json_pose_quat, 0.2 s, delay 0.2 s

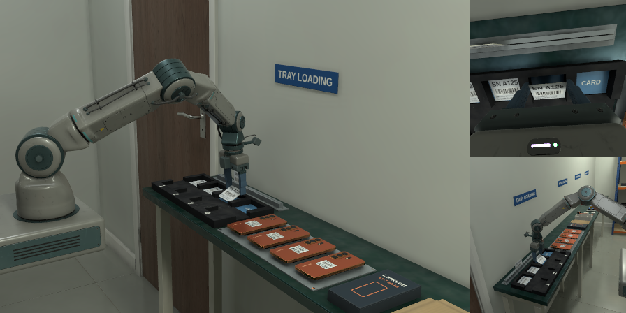R 684 34 50, 7 -1 -100, -4 -100 0, 75. Base. Camera -320 -1430 618, 55 80 -25, 83 -56 0
{"arm": {"position": [0.684, 0.034, 0.050], "rotation": [0.002, 0.999, -0.021, 0.037], "gripper": 0.075}, "base": [0.000, 0.000, 0.000]}

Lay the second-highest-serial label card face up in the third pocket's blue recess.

{"arm": {"position": [0.684, 0.034, 0.041], "rotation": [0.001, 0.999, -0.021, 0.040], "gripper": 0.090}}
